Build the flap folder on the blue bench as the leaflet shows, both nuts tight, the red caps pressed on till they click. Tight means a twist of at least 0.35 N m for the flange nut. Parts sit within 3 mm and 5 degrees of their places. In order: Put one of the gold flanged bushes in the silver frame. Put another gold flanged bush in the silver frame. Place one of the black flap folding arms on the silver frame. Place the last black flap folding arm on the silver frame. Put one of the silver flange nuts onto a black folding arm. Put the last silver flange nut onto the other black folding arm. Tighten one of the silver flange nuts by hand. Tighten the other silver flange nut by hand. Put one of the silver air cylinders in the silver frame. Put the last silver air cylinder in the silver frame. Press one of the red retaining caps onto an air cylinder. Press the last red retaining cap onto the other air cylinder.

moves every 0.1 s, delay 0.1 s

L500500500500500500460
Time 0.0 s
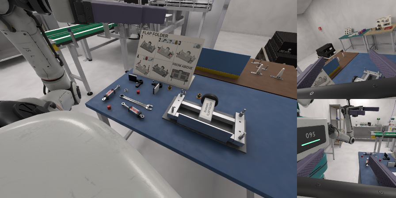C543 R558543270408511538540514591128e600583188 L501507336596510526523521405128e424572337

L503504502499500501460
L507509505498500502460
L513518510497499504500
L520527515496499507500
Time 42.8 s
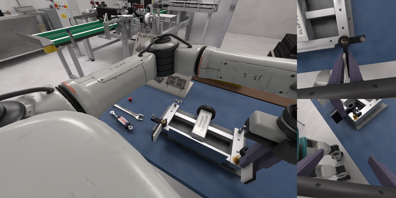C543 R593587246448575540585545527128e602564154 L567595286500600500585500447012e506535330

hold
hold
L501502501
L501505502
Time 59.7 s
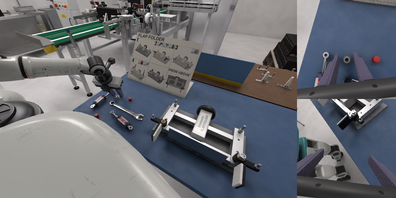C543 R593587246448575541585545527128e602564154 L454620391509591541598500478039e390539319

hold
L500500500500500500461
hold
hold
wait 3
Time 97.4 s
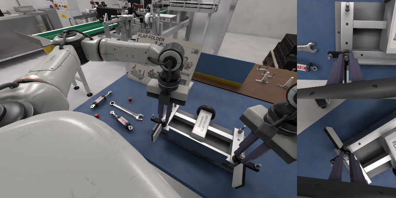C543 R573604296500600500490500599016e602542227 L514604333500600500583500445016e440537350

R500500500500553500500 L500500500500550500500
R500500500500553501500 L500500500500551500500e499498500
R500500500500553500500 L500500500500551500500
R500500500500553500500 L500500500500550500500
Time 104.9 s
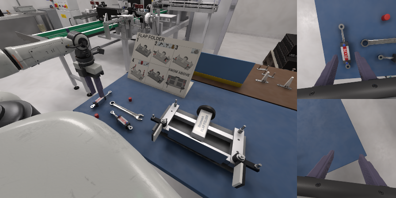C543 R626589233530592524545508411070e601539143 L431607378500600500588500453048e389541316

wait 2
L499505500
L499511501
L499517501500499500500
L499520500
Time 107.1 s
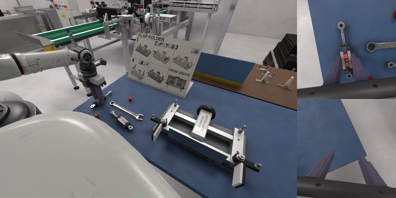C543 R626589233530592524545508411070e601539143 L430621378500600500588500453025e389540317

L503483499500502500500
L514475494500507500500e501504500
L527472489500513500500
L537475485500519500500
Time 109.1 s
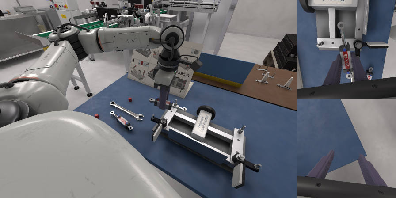C543 R626589233530592524545508411070e601539143 L519593343499600500453500412025e448532351

L549497480500524499500
L549498480500524499500
L549499480500524499500
L548500481500524499500
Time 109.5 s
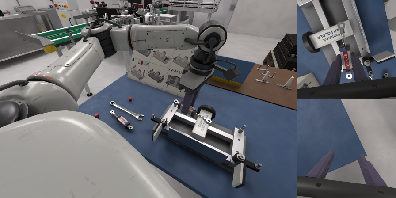C543 R626588233530592524545508411070e601539143 L541592334499600500423499436025e471531349

L548501481500524499500
L549501480500524499500
L549501480500525500500
L549503481501525500500
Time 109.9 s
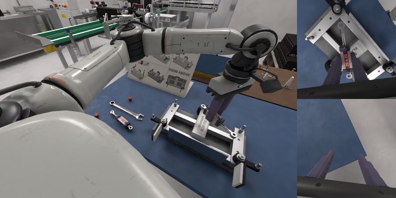C543 R626588233530592524545508411070e601539143 L563592325499600500405499469025e493531340

L548504481501525499500
L544506483500524499500
L537508486500522499500
L525509491500516499500
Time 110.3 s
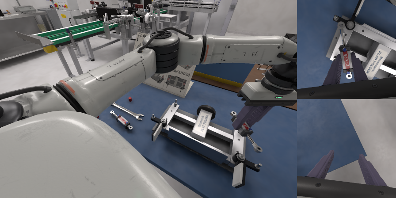C543 R626588233530592524545508411070e601539143 L581594317498600500400498502025e508532328

L513508497501510499500
L505505500501505499500
hold
hold
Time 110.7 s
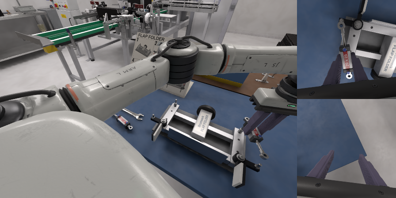C543 R626588233530592524545508411070e601539143 L589597314499600501402499520025e514534321

hold
hold
L499500498501500499500
L498500496503500499500
L498501494504500499500
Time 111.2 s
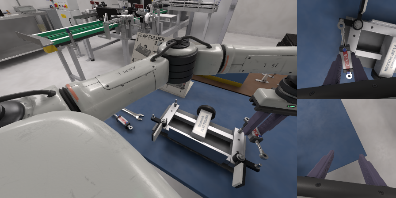C543 R626589233530592524545508411070e601539143 L588598314500600502402500520025e514534322

L498501493504500499500
L498502495504500499500
L499502496
L500503498501500500500
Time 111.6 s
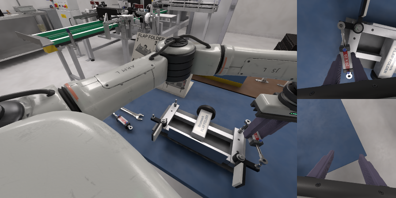C543 R626588233530592524545508411070e601539143 L588599311502600508402500520025e513533323

L500504499
L500503499
L500502499
hold
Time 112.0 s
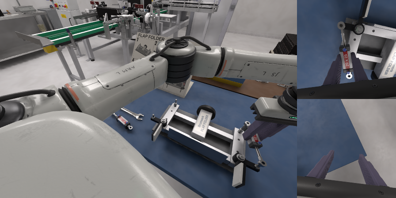C543 R626588233530592524545508411070e601539143 L588600311502600509402500520025e513534323

L500501500
L500501501
hold
L499500500
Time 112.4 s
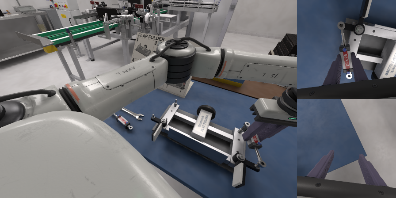C543 R626588233530592524545508411070e601539143 L588601311502600509402500520025e513534323

L499500499
L500500499
L501501500
hold
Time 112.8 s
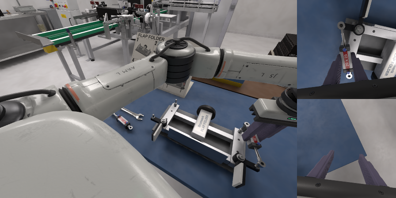C543 R626588233530592524545508411070e601539143 L587601311502600509402500520025e513535323

L500501501
L499501500499500500500
L499501500
L500500500
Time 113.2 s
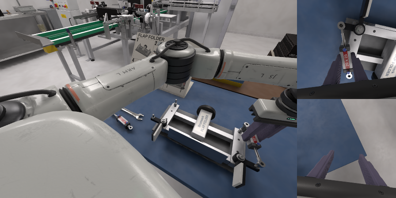C543 R626588233530592524545508411070e601539143 L587602311502600508402500520025e513535323

L501500501499500501500
hold
L500500501
L499500500499500500500
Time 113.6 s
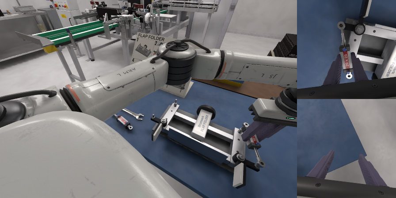C543 R626589233530592524545508411070e601539143 L588602311501600506402499520025e514535323

hold
L500501499499500500500
L500501499499500500500
L500500500499500500500
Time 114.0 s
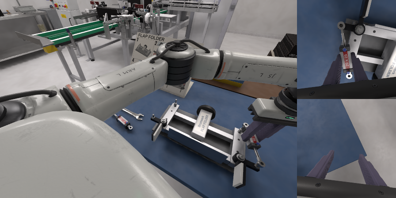C543 R626589233530592524545508411070e601539143 L588602311501600505402500520025e513536323

L500500500499500500500
L500500500499500500500
hold
hold
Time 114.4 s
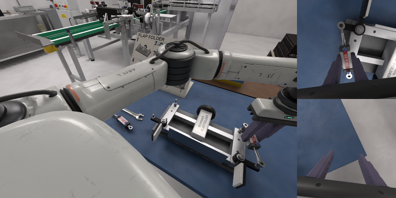C543 R626588233530592524545508411070e601539143 L588603311501600504402500520025e513536323

L500502500499500501500
L499504500497500501500
L500505500
L500505500499500500500
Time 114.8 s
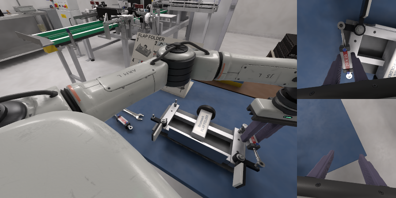C543 R626589233530592524545508411070e601539143 L587604311500600501402500520025e513537323

L500505500
L500505500
L500503500
hold
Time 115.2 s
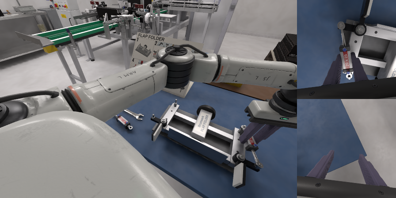C543 R626588233530592524545508411070e601539143 L588606311500600501402500520025e514538323

hold
L499500500500500500513
hold
hold
L500500500
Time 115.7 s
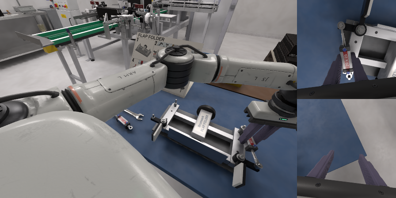C543 R626589233530592524545508411070e601539143 L588606311500600500402500520026e513538323

hold
hold
hold
hold
L500491500
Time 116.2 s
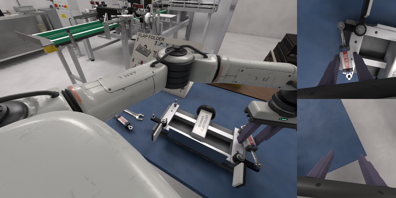C543 R626588233530592524545508411070e601539143 L588606311500600501402500520038e513538323

L498481500500499500510
L491471502500498500500
L482466505500496500500
L468469510499492500500
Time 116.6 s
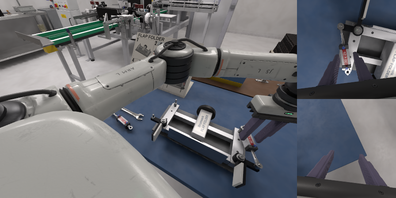C543 R626589233530592524545508411070e601539143 L585597312500600501402500518048e510532327

L456477513499489500500
L450485514499488501500
L448492514500487501500e454492529
L447497513500487501500e452496526
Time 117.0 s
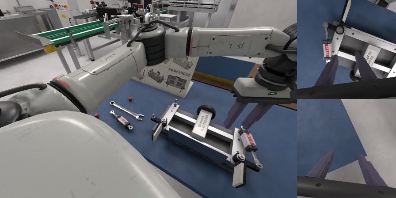C543 R626588233530592524546508411070e601539142 L566587317501600500400501501048e491528341

L447501514499487501500
L447505514499487501500
L447507514499487501500
L447508514499487501500
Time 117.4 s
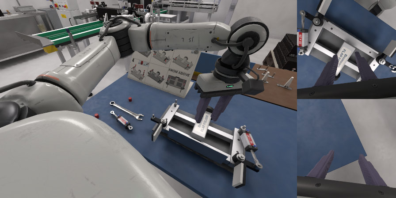C543 R626589233530592524546508411070e601539142 L542588323501600501402501481048e468530349

L447509514499487502500
L448510514499488502500
L448511514500488501500
L448511514500487501500
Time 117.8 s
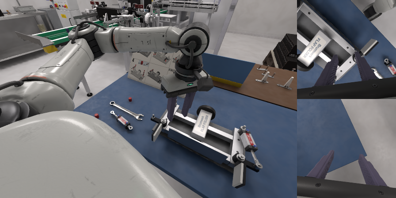C543 R626589233530592524546508411070e601539142 L519592329501600500407501463048e443534350

L448511513499487501500
L448511514500488501500
L448511514500488501500
L449512513500487501500
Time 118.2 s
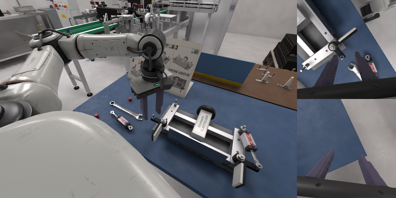C543 R626589233530592524546508411070e601539142 L496597336501600500416501446048e418538342

L450513513500487501500
L454514513500488501500
L460515511500489501500
L473515507500492501500
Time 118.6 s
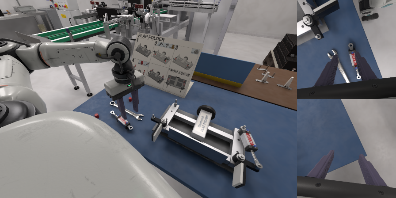C543 R626589233530592524545508411070e601539143 L474603341501600500428500430048e398539328

L486512503500495501500
L495506502
L499502501500499500500
hold
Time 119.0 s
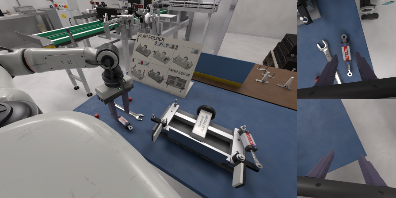C543 R626589233530592524545508411070e601539143 L468607343500600500433500426048e395539325

hold
L500505500
L500511499e500503501
L500517500e501503502
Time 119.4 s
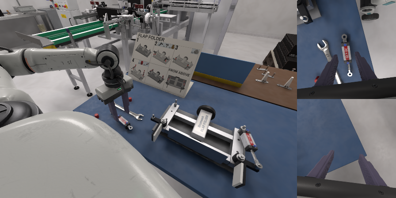C543 R626589233530592524545508411070e601539143 L468609343500600500433500426048e395539325

L500520500e501501502
L500521500e501500503
L500519500
L500515500
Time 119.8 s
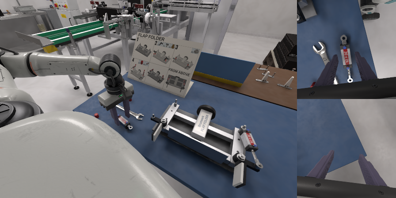C543 R626588233530592524545508411070e601539143 L469617343500600500433500426048e396539326

L500510500
hold
L500501500
hold
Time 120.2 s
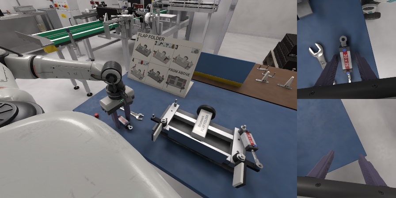C543 R626588233530592524545508411070e601539143 L468621342500600500433500426048e396539326

L500500500500500500460
L500500500500500500460
L500500500500500500460
hold
L500500500500500500464
hold
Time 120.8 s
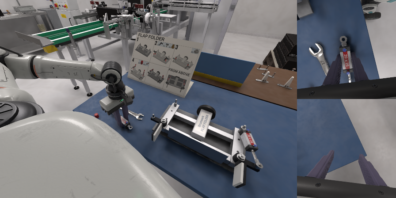C543 R626588233530592524545508411070e601539143 L468621342500600500433500426025e396539326

hold
hold
L500491500
L502481500500498500500
L511470502500491500500
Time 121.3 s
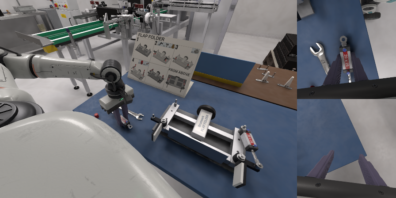C543 R626588233530592524545508411070e601539143 L469617342500600500434500425025e396539326

L520462503500484500500
L528461504500477500500
L534465506500471500500
L538470506500469500500e537494527
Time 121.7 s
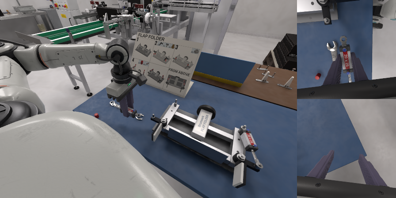C543 R626588233530592524545508411070e601539143 L480601344500600500463500407025e406539335

Re500498499 L539475506500469500500e539490525
L541481507500469500500e540490522
L542487507500468500500e540491519
L543494507501468500500
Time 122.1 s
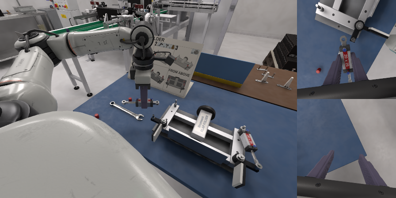C543 R626589233530592524545508411070e601539143 L496593347499600499505499400025e420536343

L544500507501469499500
L539506506501472499500
L531510505501475499500
L518511503500481499500
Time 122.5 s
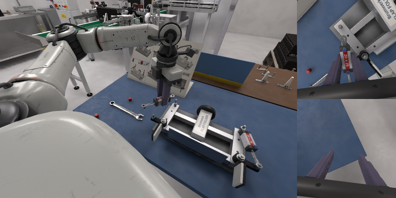C543 R626589233530592524545508411070e601539143 L516594350499600500552500415025e441534350

L508510501500488499500
L502506501
L500502500500499500500
hold
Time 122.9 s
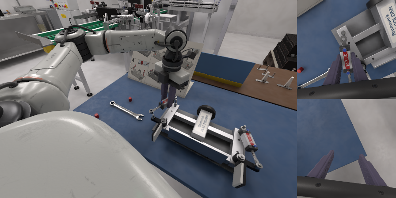C543 R626589233530592524545508411070e601539143 L518597350500600500562500421025e443535350

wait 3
L501499501501500499500
L503500502502500497500
L504501503503500496500
L505501504503500496500
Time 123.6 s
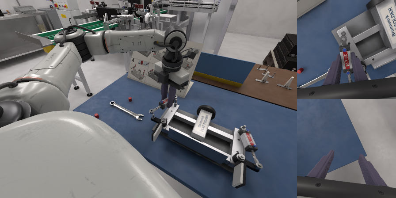C543 R626589233530592524545508411070e601539143 L518598351503600502561500421025e441535350

L504502503503500497500
L503503502502499498500
L501504501
L500504500500500499500
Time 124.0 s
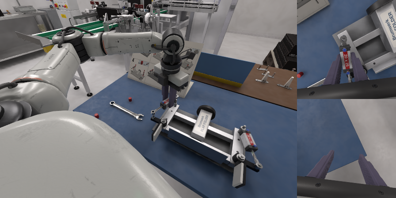C543 R626589233530592524545508411070e601539143 L520599352507600506562500422025e440536350

L500503500
L500502500
L500502500
hold
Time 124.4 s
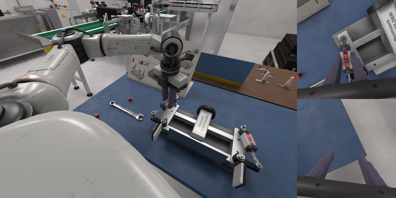C543 R626589233530592524545508411070e601539143 L520600352508600505562500421025e440537350

L500500500
L500500500
hold
L499500500
L499501499
L500501499
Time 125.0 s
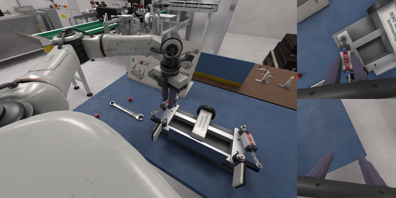C543 R626589233530592524545508411070e601539143 L520601352507600506562500421025e440537350

hold
L501500501
hold
L501500501500501500500
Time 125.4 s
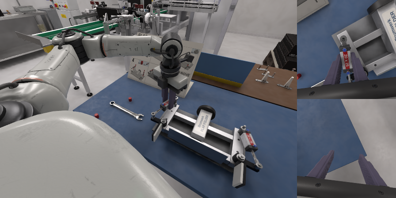C543 R626589233530592524545508411070e601539143 L520601352507600505562500421025e440537350

hold
L500500501500500501500
L500500500
L500500499499500501500
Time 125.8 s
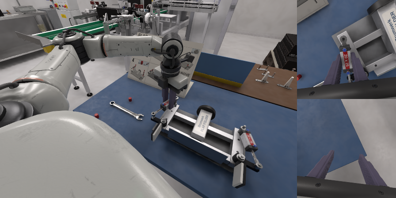C543 R626589233530592524545508411070e601539143 L520602353507600505561500421025e441537350

hold
L501500500
L501500501500500501500
L500500501
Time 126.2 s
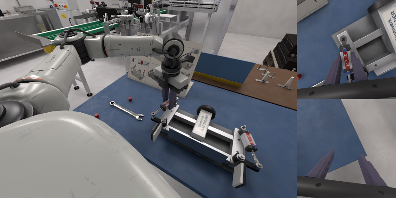C543 R626589233530592524545508411070e601539143 L520602353506600504561500421025e442537350

L500500501499500501500
L499500500
L499501499
L500501499500500501500
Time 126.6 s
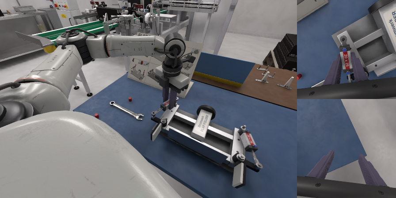C543 R626589233530592524545508411070e601539143 L520602353504600503561500421025e442537350

L500501499499500501500
L500501500499500501500
hold
L500499500
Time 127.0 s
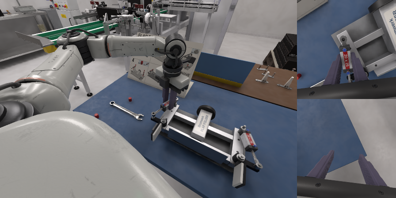C543 R626589233530592524545508411070e601539143 L520603353503600502561500421025e443537350

hold
hold
L500501500499500501500
L500504500498500502500
L500506500498500502500
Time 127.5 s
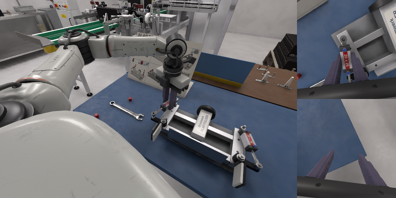C543 R626589233530592524545508411070e601539143 L520604353501600501561500421025e444537351

L500506500
L500505500
L500504500
L500502500
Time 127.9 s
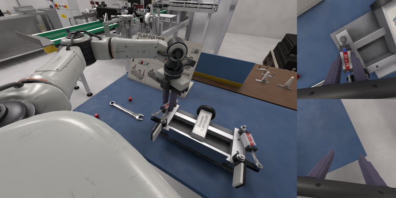C543 R626589233530592524545508411070e601539143 L520606353501600500561500421025e445538351

hold
hold
L500500500500500501513
hold
L500500500500500500500
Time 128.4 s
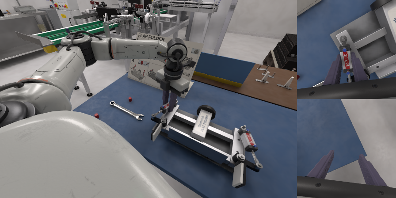C543 R626589233530592524545508411070e601539143 L520607353500600500561500421025e445538351

hold
hold
hold
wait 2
L500492500
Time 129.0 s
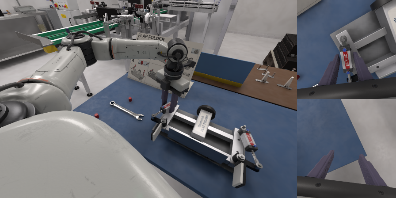C543 R626589233530592524545508411070e601539143 L520607353500600500561500421038e445538351

L499482500
L496471502501498500500
L491464505503495500500
L479465511506489499500e480485496
